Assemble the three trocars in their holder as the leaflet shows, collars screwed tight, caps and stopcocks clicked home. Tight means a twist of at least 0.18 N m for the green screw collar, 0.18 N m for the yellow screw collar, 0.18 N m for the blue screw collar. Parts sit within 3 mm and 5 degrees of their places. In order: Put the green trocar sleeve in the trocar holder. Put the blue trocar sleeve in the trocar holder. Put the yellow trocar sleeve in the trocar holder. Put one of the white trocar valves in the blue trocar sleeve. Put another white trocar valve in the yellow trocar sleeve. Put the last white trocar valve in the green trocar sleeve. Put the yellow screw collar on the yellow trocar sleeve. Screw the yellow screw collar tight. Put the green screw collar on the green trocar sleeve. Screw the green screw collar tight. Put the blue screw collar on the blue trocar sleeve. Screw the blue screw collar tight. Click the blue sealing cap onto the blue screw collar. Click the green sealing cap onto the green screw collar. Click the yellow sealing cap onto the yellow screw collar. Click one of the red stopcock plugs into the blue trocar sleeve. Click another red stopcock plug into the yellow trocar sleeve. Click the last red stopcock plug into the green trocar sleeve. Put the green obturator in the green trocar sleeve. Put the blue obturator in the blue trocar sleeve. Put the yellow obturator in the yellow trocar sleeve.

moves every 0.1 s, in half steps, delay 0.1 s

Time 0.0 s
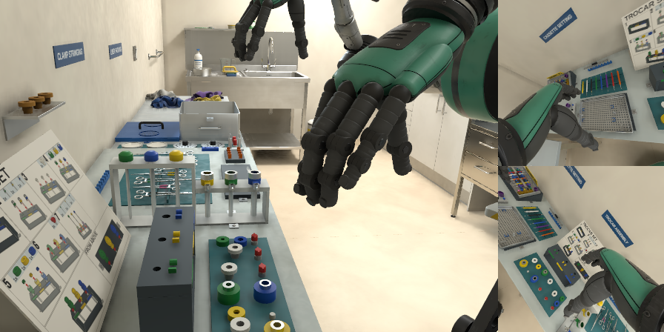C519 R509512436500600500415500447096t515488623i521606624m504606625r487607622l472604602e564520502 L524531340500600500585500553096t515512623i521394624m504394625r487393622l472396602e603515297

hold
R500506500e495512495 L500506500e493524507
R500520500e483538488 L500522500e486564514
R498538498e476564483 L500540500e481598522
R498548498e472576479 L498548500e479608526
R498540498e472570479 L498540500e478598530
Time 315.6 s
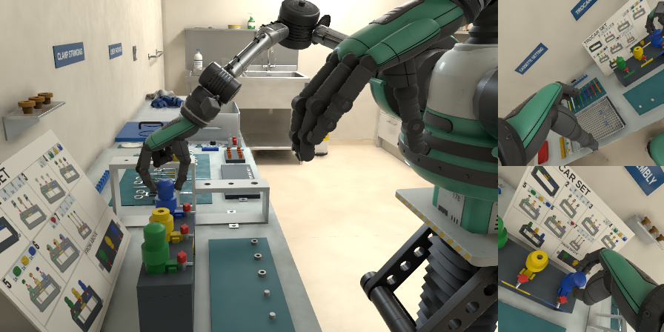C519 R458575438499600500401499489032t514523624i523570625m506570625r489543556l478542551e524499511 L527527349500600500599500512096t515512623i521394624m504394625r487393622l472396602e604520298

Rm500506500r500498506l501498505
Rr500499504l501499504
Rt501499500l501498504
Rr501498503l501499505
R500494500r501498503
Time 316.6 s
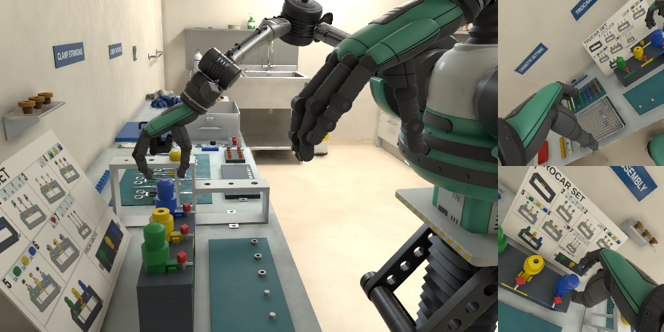C519 R458568440498600500401498489046t515517624i523577625m506577625r490539564l479539560e526497513 L527527349500600500599500512096t515512623i521394624m504394625r487393622l472396602e604520298

R491486608r500501501e543526580
R492488620498500498500e550540587
R491490624r500500501e553538577
R490492622
R490492618
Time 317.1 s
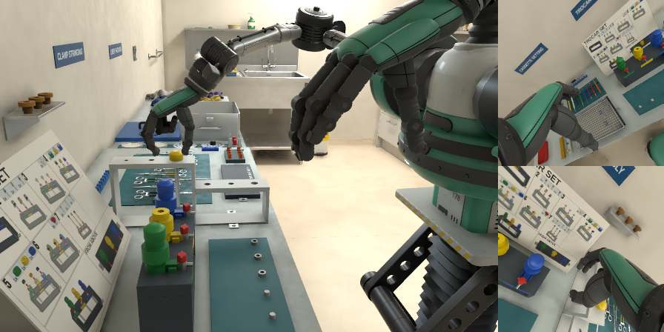C519 R456564466499600499401499489046t515517624i523577625m506577625r490540566l479539560e537503532 L527527349500600500599500512096t515512623i521394624m504394625r487393622l472396602e604520298

R491498608
R491502594
R495512562
R496518530
R499516508
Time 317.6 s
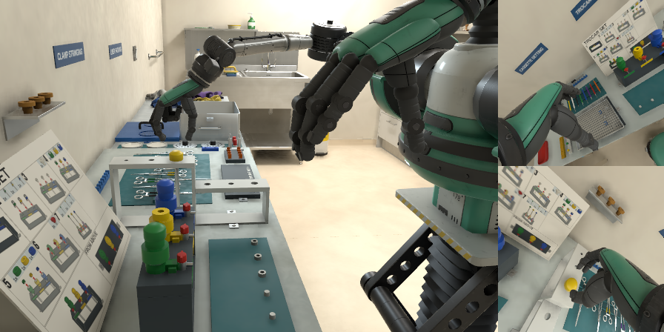C519 R453564491499600499401499489046t515517624i523577625m506577625r490540566l479539560e548510542 L527527349500600500599500512096t515512623i521394624m504394625r487393622l472396602e604520298

hold
hold
hold
R500518500500498500500
R500538500
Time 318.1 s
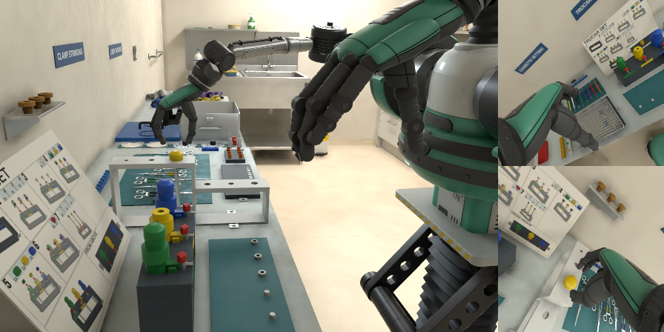C519 R453566492499600499401499489046t515517624i523577625m506577625r490540566l479539560e548511543 L527527349500600500599500512096t515512623i521394624m504394625r487393622l472396602e604520298

R500550500
R500544500
R500526500
hold
hold
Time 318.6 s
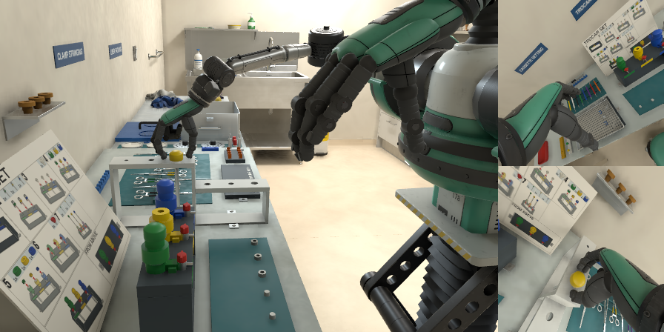C519 R453576492499600499401499488046t515517624i523577625m506577625r490540566l479539560e547514543 L527527349500600500599500512096t515512623i521394624m504394625r487393622l472396602e604520298

Rt500503500i500498500m500497500
Rt500505500i500496500m500495500
R500500500500500498500
Rt500504500i500496500m500495500
Rt500504500i500497500m500495500
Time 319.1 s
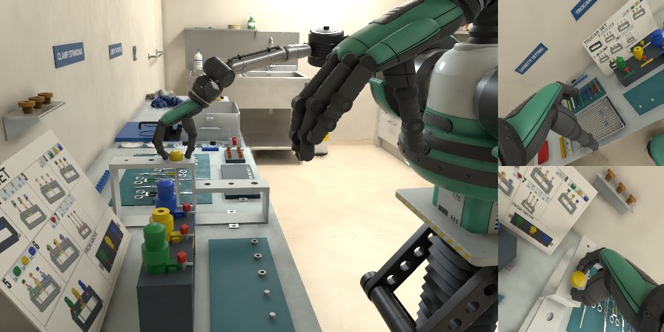C519 R453576492500600499401500488037t515521624i523573625m506573625r490540566l479539560e547514543 L527527349500600500599500512096t515512623i521394624m504394625r487393622l472396602e604520298

Ri500497500m500495500
Rt500503500i500497500m500495500
Rt500504500i500497501m500495500
Rt500499500i500497501m501500500
Ri500496500m500501500
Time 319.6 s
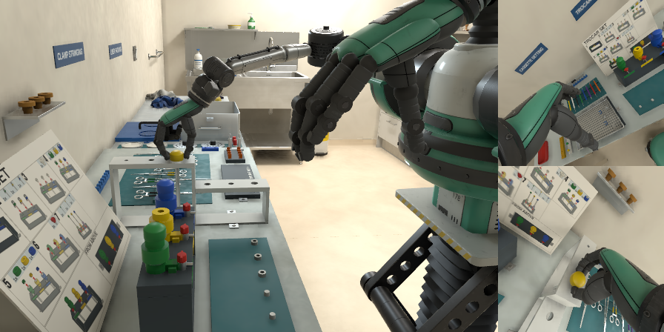C519 R453576492500600499401500488029t515524625i523569625m506567626r490540566l479539560e547513542 L527527349500600500599500512096t515512623i521394624m504394625r487393622l472396602e604520298

Rt500502499i500499499m500498499
Rt500508499i500497499m500495499r500500499l500501499
R502500500t500511498i500496499m500494498r500500497l501500497
Rt500511498i499494499m500494498
Rt501511498m500493498r500500497l501500497
Rr500500497l500500497
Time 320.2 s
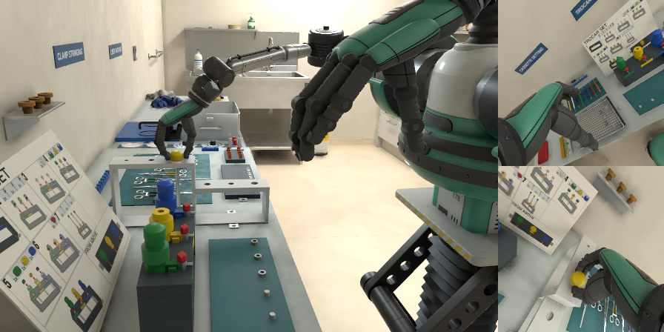C519 R453576492500600499401500488027t515525624i524568625m506567625r490540564l479539557e547513542 L527527349500600500599500512096t515512623i521394624m504394625r487393622l472396602e604520298

R500494500t501511498r500500497
R500472500t501512497i499494498r500500497l500500498
R500444500i499493498r500500497l500501498
R502418500l500501498
R502406500t501513497r500501498l500501498
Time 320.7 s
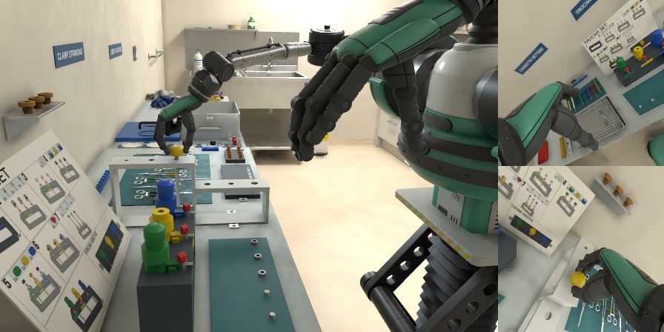C519 R453571492500600499401500488027t515525624i523567625m506566626r491540559l479539554e548513543 L526527349500600500599500512096t515512623i521394624m504394625r487393622l472396602e604520298

R500400500t501515496m499492497
R500400500t501516496i499492498r499501499l500501499
R500402500r499501499e499472492
R500402500m500492497l500501499e497464488
R500408500r500501499l500501499
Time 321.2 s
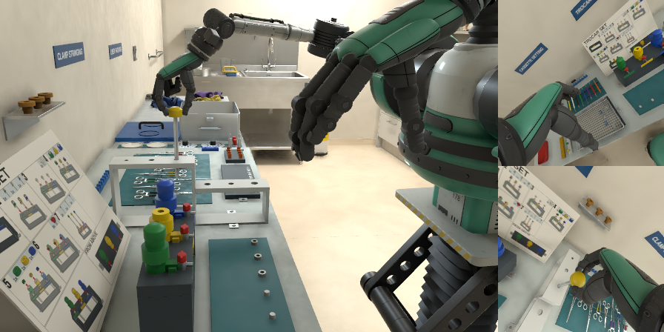C519 R453546492500600499401500488026t515525624i523567625m506566625r490541557l478541552e548508542 L527527349500600500599500512096t515512623i521394624m504394625r487393622l472396602e604520298

R500416496
R503434478
R506452452r500502499
R508472418
R511484395e471466460
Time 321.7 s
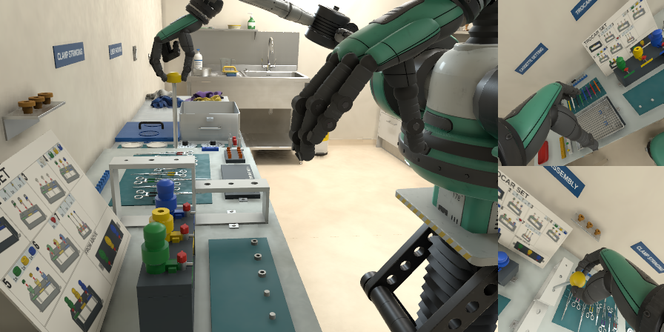C519 R454527488500600499401500488026t515525624i524567625m506566625r490542556l478542551e546500538 L527527349500600500599500512096t515512623i521394624m504394625r487393622l472396602e604520298

R510492378500500502500e465464452
R511494376e464462443
R513500377e463464437
R513502377e462468431
R513504377e462472427
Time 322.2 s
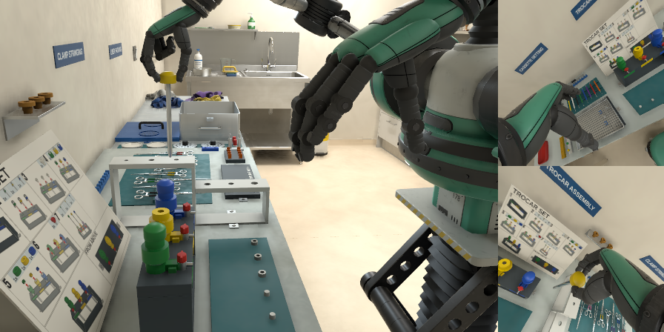C519 R457525458499600499401499488026t516525624i524567625m506566625r490543556l478542551e537491525 L527527349500600500599500512096t515512623i521394624m504394625r487393622l472396602e604520298

R513506377e465476421
R512506379e468478416
R512508381e470484412
R511508393e477488419
R508512412e482494429
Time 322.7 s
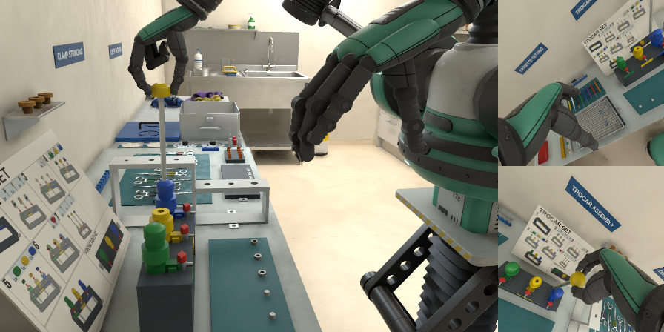C519 R459527427500600499401500488026t516525624i524567625m506566625r490543556l478542551e529485504 L527527349500600500599500512096t515512623i521394624m504394625r487393622l472396602e604520298

R506520448
R503526478
R500520498
hold
hold
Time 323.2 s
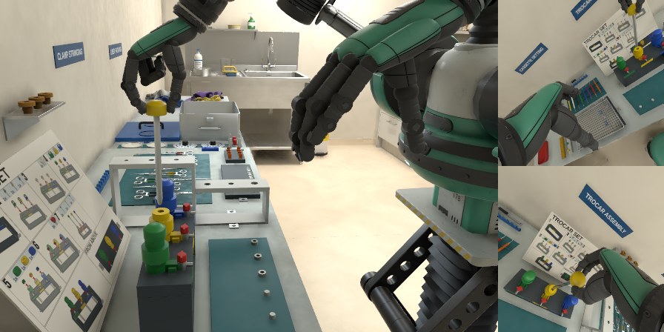C519 R461532415499600499401499488026t516525624i524567625m506566625r490543556l478542551e526485494 L527527349500600500599500512096t515512623i521394624m504394625r487393622l472396602e604520298

hold
hold
hold
R500508502t500516496i499493498
R500518502
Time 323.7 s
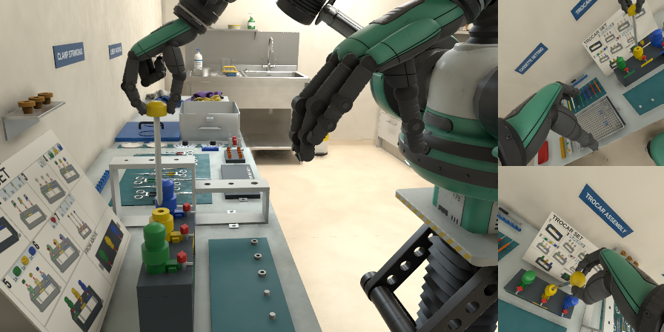C519 R461532415499600499401499488026t516525624i524567625m506566625r490543556l478542551e526485494 L527527349500600500599500512096t515512623i521394624m504394625r487393622l472396602e604520298

R500524502
R500522502
R500514502
R500506500
hold
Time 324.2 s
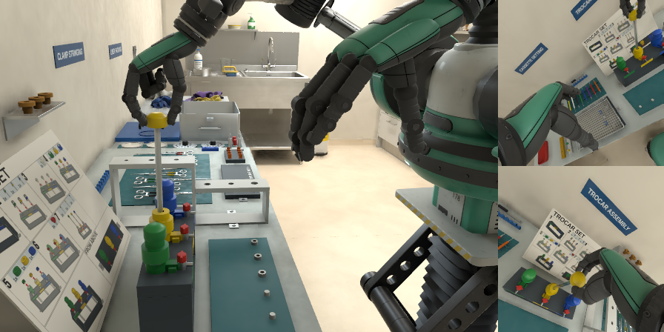C519 R461537415499600499401499488026t515525624i524567625m506566625r490543556l478542551e525487495 L527527349500600500599500512096t515512623i521394624m504394625r487393622l472396602e604520298

hold
R500520500
R500542500500502500500
R500562502e492514501
R500568502e492514499
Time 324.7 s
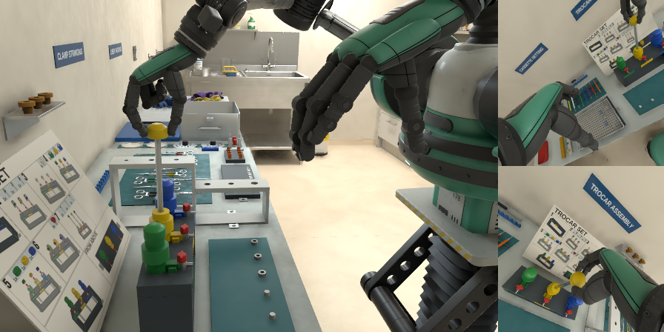C519 R461542415499600499401499488026t515525624i524567625m506566625r490543556l478542551e524488495 L527527349500600500599500512096t515512623i521394624m504394625r487393622l472396602e604520298

R500574500
R500576500
R500576500
R500574500
R500570500e489522493
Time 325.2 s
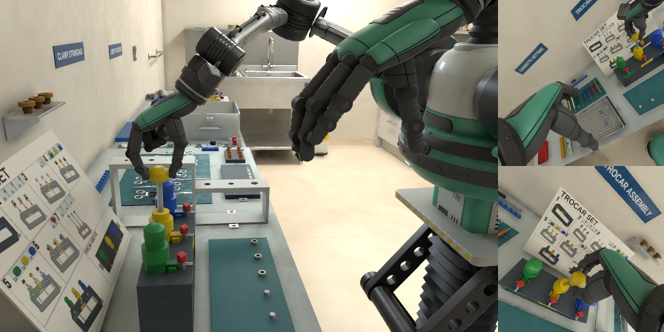C519 R460562415500600499401499489026t515525624i524567625m506566625r490543556l478542551e521494494 L527527349500600500599500512096t515512623i521394624m504394625r487393622l472396602e604520298

R502560500e491516491
R502546500
R500530500
R500516500
R500504500
